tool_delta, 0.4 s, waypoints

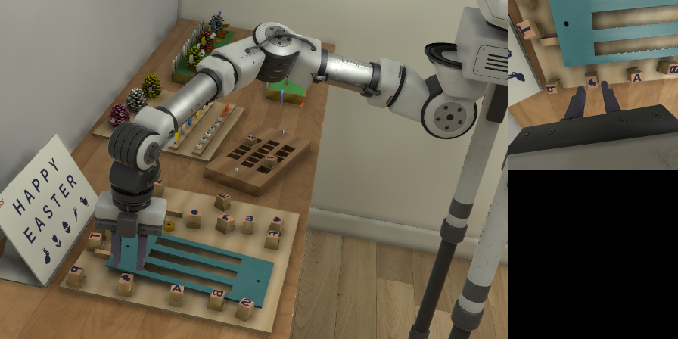R -118 784 1060, 1 100 0, 100 -1 -4, 30. Base. Camera 1661, 6 48 88, 99 -13 0

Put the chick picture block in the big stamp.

R500498536501500507500 B500500500
